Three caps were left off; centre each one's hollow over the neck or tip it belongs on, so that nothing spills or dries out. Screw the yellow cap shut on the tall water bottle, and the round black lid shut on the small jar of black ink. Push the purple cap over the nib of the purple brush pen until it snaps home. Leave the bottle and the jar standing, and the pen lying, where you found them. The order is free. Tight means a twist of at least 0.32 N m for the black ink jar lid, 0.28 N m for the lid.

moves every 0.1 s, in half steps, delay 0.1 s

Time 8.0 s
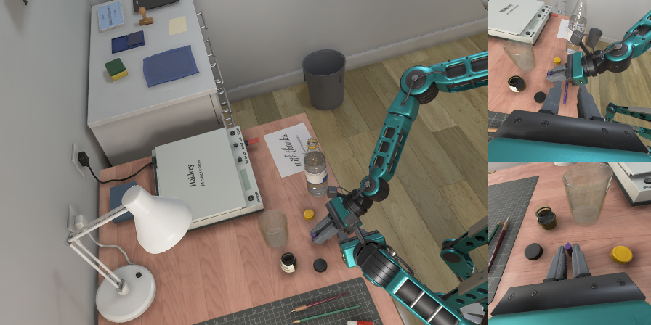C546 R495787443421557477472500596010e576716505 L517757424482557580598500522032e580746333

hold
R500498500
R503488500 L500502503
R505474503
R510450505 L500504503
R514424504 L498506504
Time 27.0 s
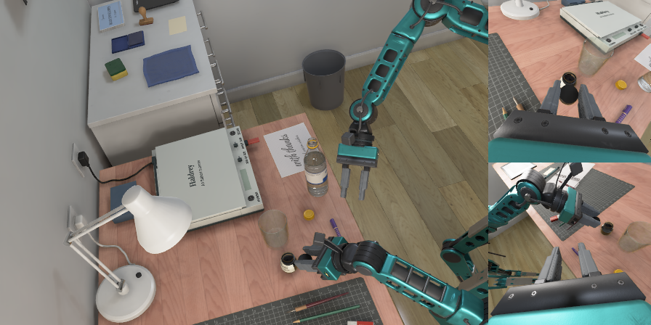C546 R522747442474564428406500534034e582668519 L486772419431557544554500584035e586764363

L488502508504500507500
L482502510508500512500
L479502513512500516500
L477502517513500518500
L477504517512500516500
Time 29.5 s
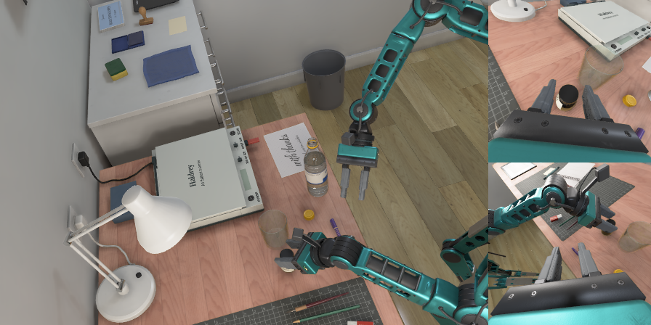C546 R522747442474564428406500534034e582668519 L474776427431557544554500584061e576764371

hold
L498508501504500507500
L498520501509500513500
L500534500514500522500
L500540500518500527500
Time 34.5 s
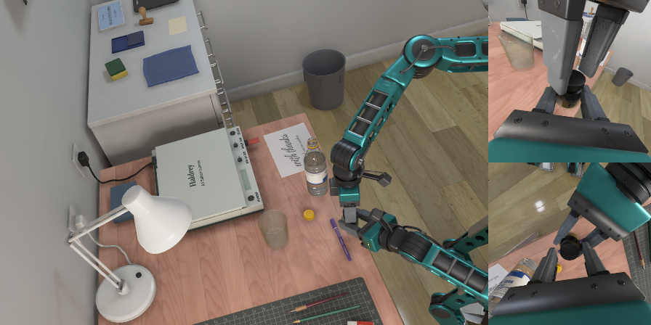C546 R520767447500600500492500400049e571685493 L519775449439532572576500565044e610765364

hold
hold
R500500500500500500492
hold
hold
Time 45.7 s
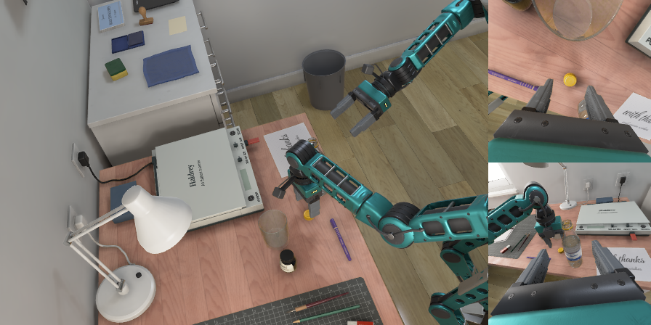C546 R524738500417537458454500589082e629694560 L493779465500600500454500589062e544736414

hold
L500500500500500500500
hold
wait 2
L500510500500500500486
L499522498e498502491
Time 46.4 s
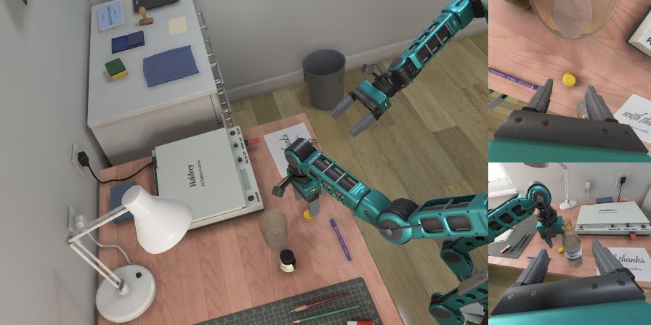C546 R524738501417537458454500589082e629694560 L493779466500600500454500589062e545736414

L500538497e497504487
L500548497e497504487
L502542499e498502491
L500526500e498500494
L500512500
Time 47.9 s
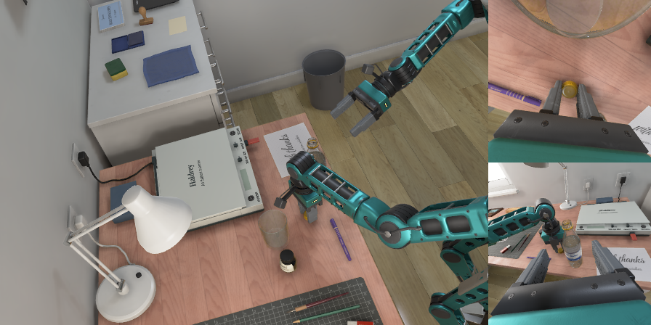C546 R524738500417537458454500589082e629694560 L493790465500600500454500589030e544737411

L500470500e487488488
L500444500e473476478
L503420500500498500500e465466475
L511404501500494500500e464458473
L517394498500492500500e462450475
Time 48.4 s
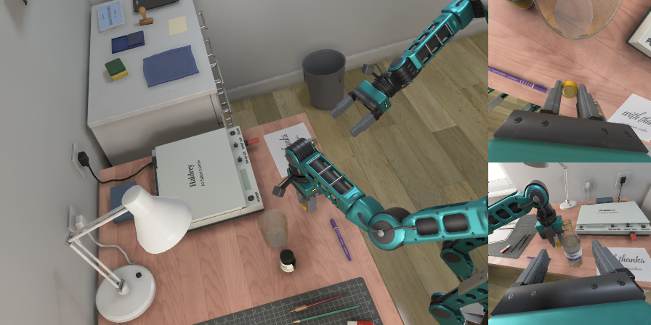C546 R524738501417537458454500589082e629694560 L495772465499600500452499588030e537730406

L521392497499490498500e463444479
L526392499500486497500e466438482
L525392502500484497500e470430486
L526392506500486500500e474424494
L528398523500484500500e481418511
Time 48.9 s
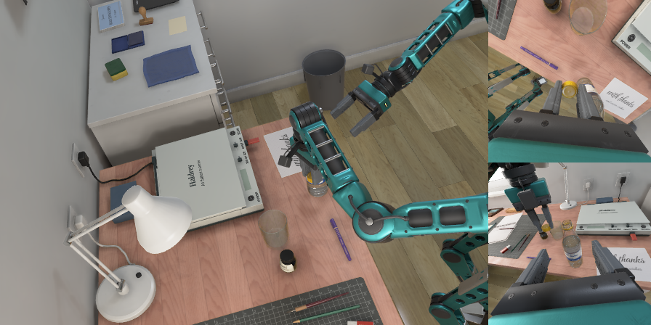C546 R524738500417537458454500589082e629694560 L501742465499600500442500581030e528712401

L528410542500480497500e491412532
L523438570500480497500e506416556
L519466592500482500500e522428581
L513494597501484502500e535454589
L509510587501488502500
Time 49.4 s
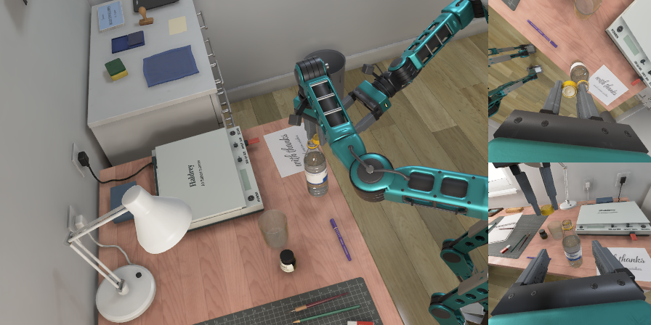C546 R524738501417537458454500589082e629694560 L507728485500600500428501570030e531692418

L504516563501492502500
L501512538501496502500
L499506517
hold
hold
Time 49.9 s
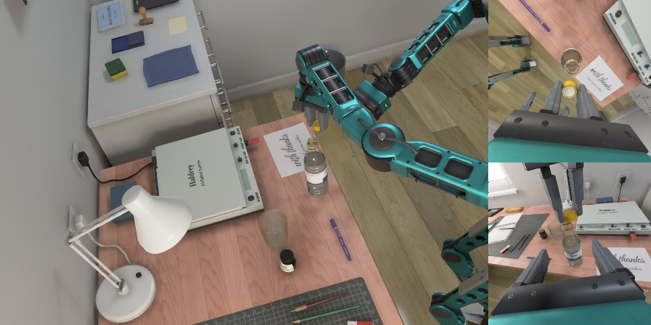C546 R525738501417537458454500589082e629694560 L508730495500600500426500567030e538690429

hold
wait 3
R499506498 L499504498497500503500
R495512497 L496508495494500505500
R492522497 L493510492489500509500
R489534494e490538495 L491514489485500513500
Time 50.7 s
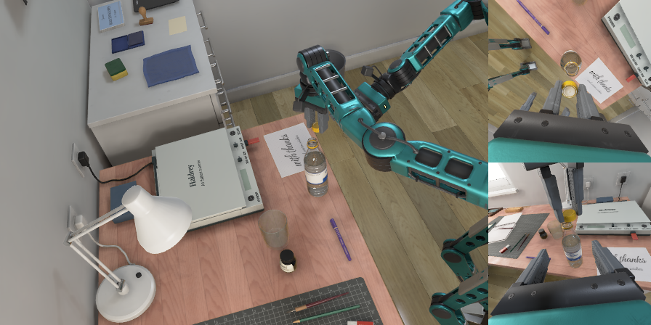C546 R523741500417537458454500589082e628697560 L507732494496600495426500567030e539690430

R485546492e491556492 L491514489483500514500
R481556490e485564486 L491514489486500512500
R478562487e484566482 L491512489488500510500
R478564487e483568477 L491512489489500509500
R480566489e485564476 L492508491
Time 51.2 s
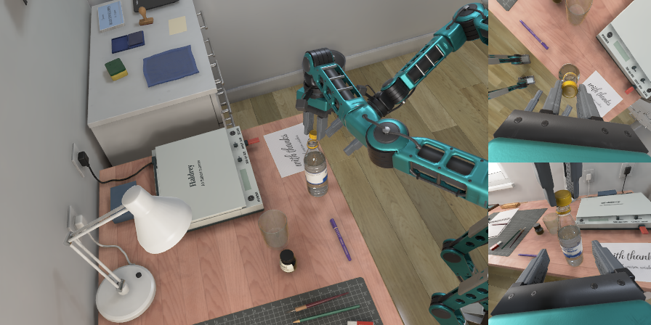C546 R518756497417537458454500589082e624714556 L504736491485597483426500567030e541691433

R477566488e484560472 L492504491
R473560484e481556469 L492502491
R470554484e477548467 L495502494502498499500
R467546483e471538467 L496504495509486495500
R465538480e467530468 L496504495519474489500
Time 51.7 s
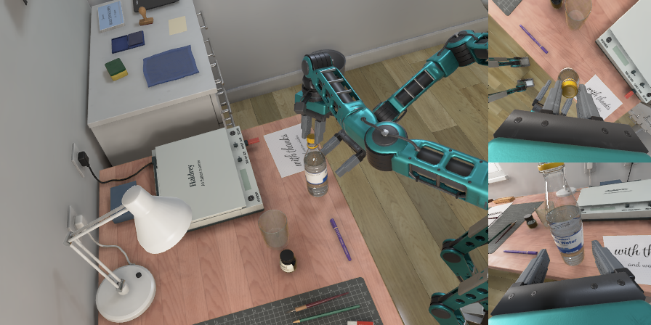C546 R510772493417537458454500589082e618728547 L503737489487598484423500563030e539692430

R463532479e465522469 L497504497525468483500
R463526482e464514470 L499504498525464483500
R467520483e465508472 L500504500516466488500
R471516485e469504476 L501504502506470495500
R478510490e477502483 L503506503502478499500
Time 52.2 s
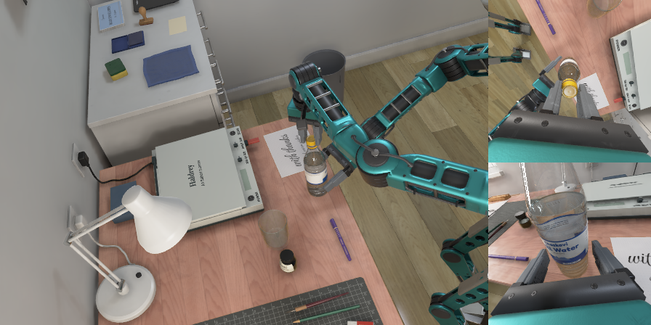C546 R501779488417537458454500589082e608731539 L503738489500600500407500536030e534695423

R486508493e485502489 L501506502500488500500
Re496500495 L500504500500494500500
hold
hold
hold
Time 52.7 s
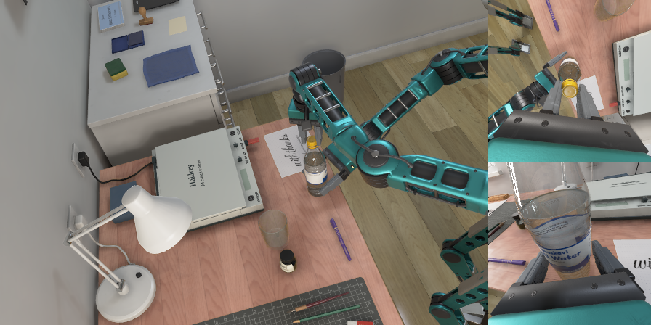C546 R499780487417537458454500589082e606731538 L503738489500600500405500530030e534695423

R498500501499500498495 L500504500500524500500
L500504500500550500500
L500504500500574500500
R500500500500500500495 L500504500500592500500
L500504500500600500500
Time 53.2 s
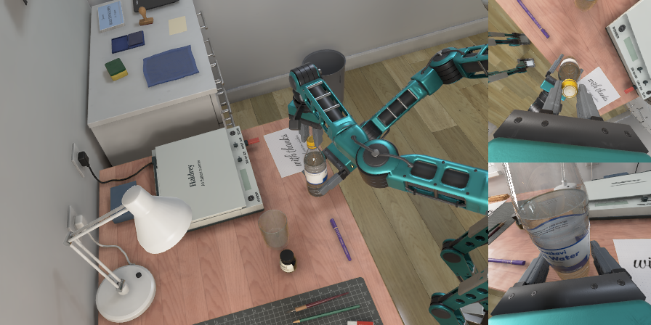C546 R499780487418537458454501589072e606731538 L503738489500600500432500574030e534695423

R500500500500500500495 L498504501500602500500
L498504501500602500500
R500500500500500500495 L501504502500602500500
L500504500500602500500
R500500500500500500495 L500504500500602500500
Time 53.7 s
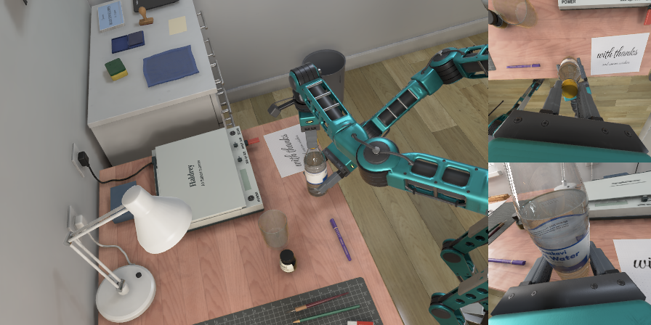C546 R499780487418537458454500589064e606731538 L503739489500600500521500598030e534694423

L500504500500602500500
R500500500500500500495 L500504500500602500500
L500504500500600500500
R500500500500500500495 L500504500500600500500
R500500500500500500504 L500504500500602500500
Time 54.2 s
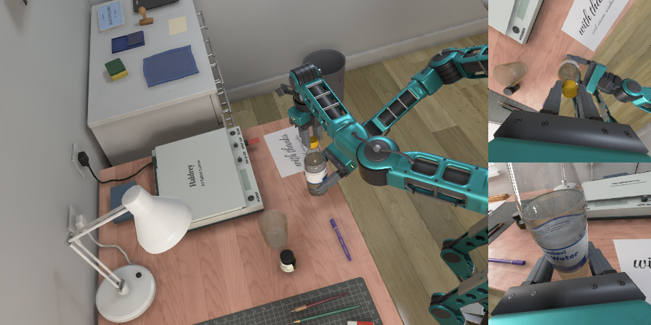C546 R499780487418537458454500589061e606731538 L503739489500600500592500539030e534693423

L500504500500602500500
R500500500500500500504 L500504500500602500500
L500504500500602500500
L500504500500602500500
R500500500500500500504 L499504498500602500500
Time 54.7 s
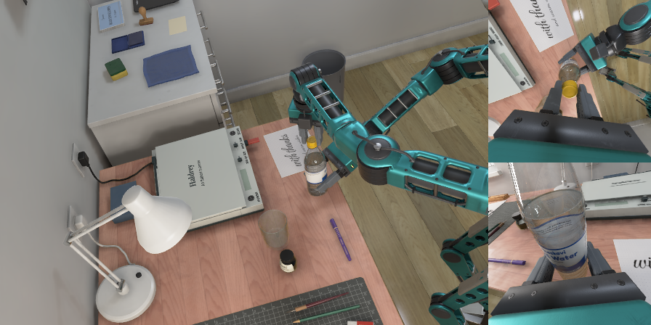C546 R499780487418537458454500589059e606731538 L503739489500600500585500447030e534692423

L499504498500602500500
L499504498500602500500
L500504500500602500500
R500500500500500500504 L500504500500600500500
L499504498500588500500
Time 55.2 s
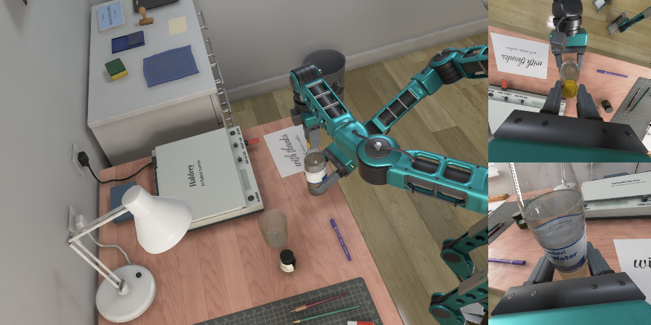C546 R499780487418538458454500589057e606731538 L503739489500600500506500400030e534691423

L499504498500574500500
L500504500500558500500
L500504500500544500500
L500504500500534500500
L500504500500528500500
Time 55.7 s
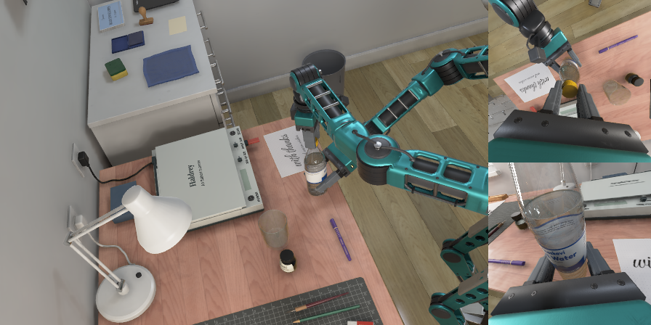C546 R499780487417538459456500590057e607732538 L503739489500600500460500408030e533691422

L500504500500520500500
L500504500500512500500
R499500498500496500504
hold
hold
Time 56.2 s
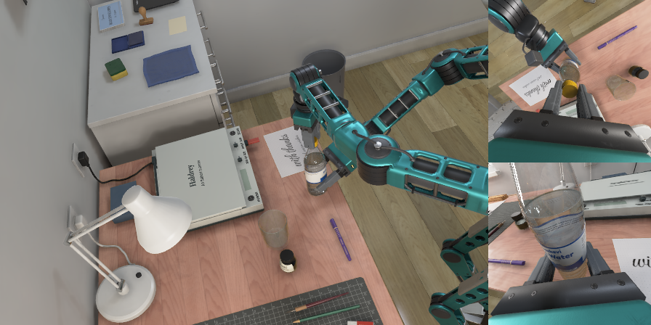C546 R499780487417538459455500590056e607732538 L503739489500600500454500411030e533691422

hold
hold
L500504500500508500500
L500504500500512500500
L500504500500512500500
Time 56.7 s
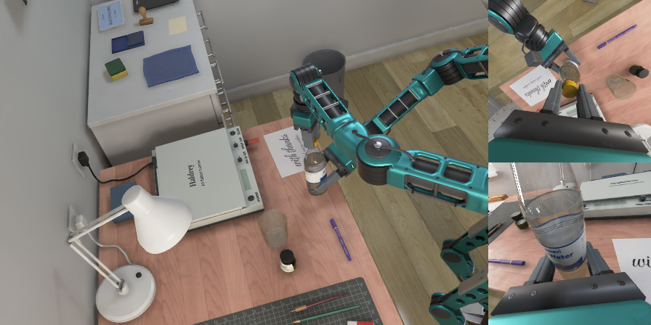C546 R499780487417538459456500590056e607732538 L503739489500600500451500413030e533691422

L501504502500512500500
hold
L503504500
hold
hold
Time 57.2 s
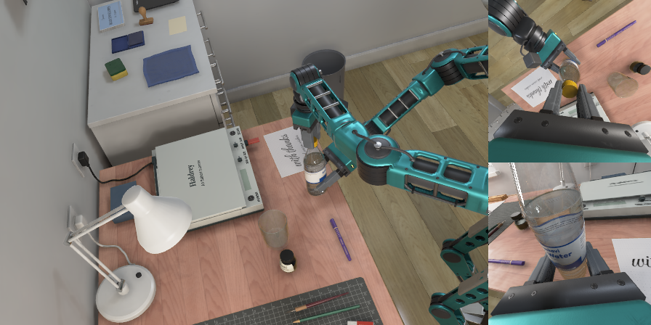C546 R499780487417538459456500590055e607732538 L503739489500600500449500414030e533691422

R499500496500496500504
hold
hold
hold
hold
L501504502499510498500
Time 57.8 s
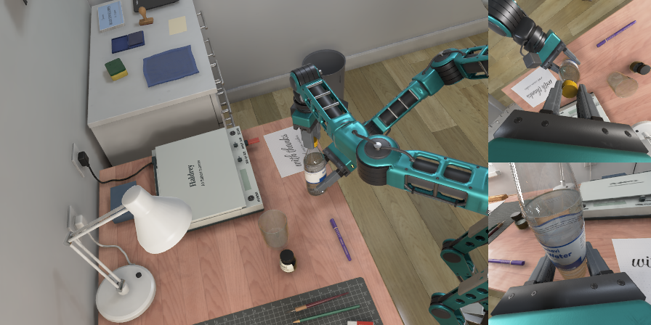C546 R499780487417538459456500590055e607732538 L503739489500600500448500414030e533691422

L501504502499512498500
L503504500500512500500
L503504500500512500500
hold
hold
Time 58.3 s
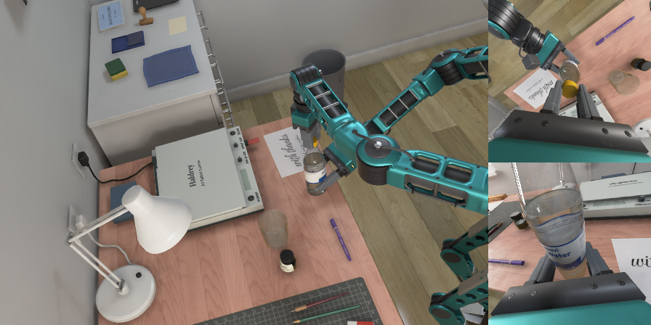C546 R499780488417538459456500590055e607732538 L503739489499600500444500417030e533691422

hold
R500500500500500500500 L500500500500500500500
hold
hold
hold
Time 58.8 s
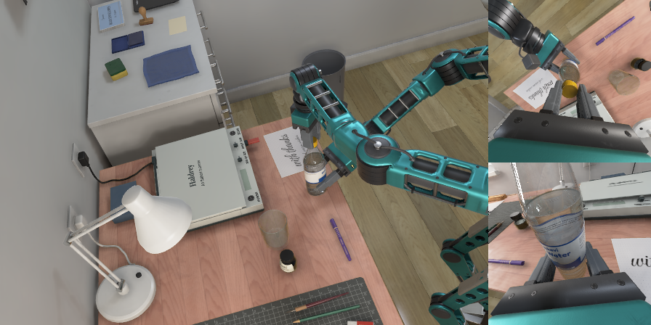C546 R499780488417538459456500590055e607732538 L503739489500600500444500417030e533691422

R500500500500500500523 L500500500500502500523
hold
L500500500500500500500
hold
hold
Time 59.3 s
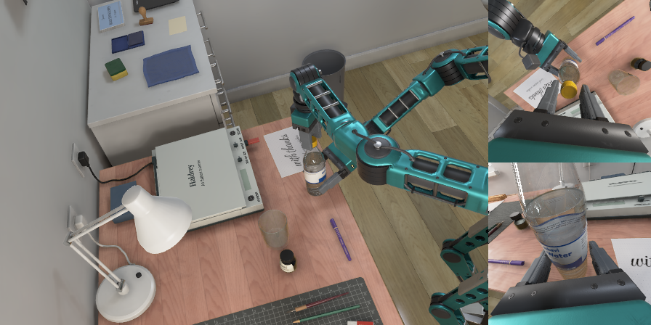C546 R499780488417538459456500590078e607732538 L503739489500600500444500417050e533691422

hold
R504500502500498500500 L500496500500502500500
R514496504500496500500 L503488500500504500500
R532490512 L507474496503506500500
R558482527 L517458483509504508500
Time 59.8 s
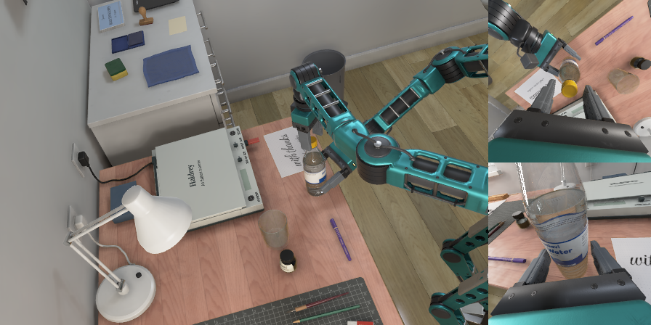C546 R503779489417538458455500589078e610731541 L503736489500600501442500419053e533690421

R575478538e577494547 L526452469515500514500
R578476541e580490544 L535458462517500517500
R571478536e571484536 L537470460519500516500
R551484525e551484525 L528480468516500513500
R531492515e529488515 L517490480509500508500
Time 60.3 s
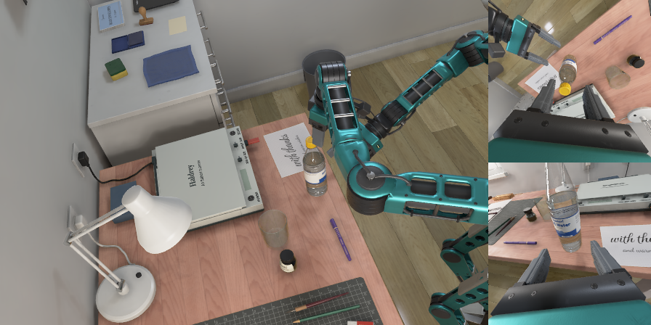C546 R521773498417538458455500589078e629728551 L512726479485598516441505419053e525688398

R512496508e514494507 L509496492
Re503496503
R499500498 L500500500500500500500
hold
hold
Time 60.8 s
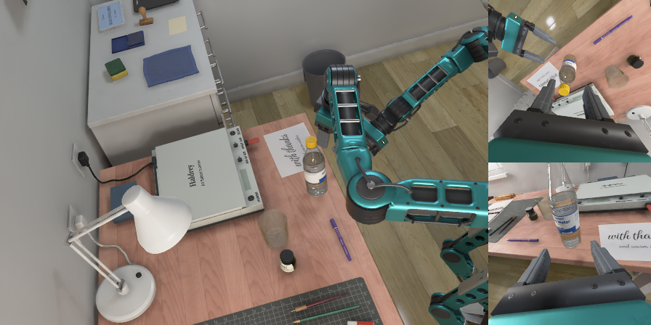C546 R523772499417538458455500589078e631727552 L513726478484597518441505419053e524688396

R500500500
hold
hold
hold
hold
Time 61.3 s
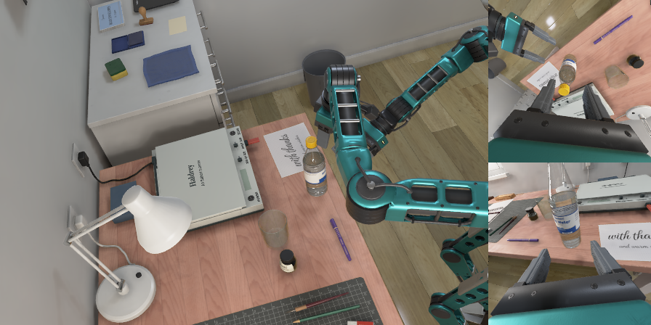C546 R523772499417538458455500589078e631727552 L513726478484597518441505419053e524688396

hold
hold
hold
hold
hold
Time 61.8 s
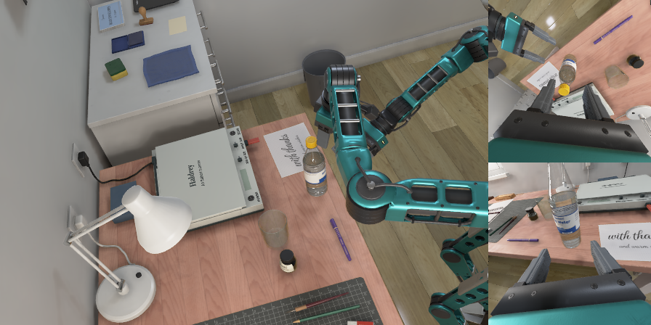C546 R523772499417538458455500589078e631727552 L513726478484597518441505419053e524688396

done
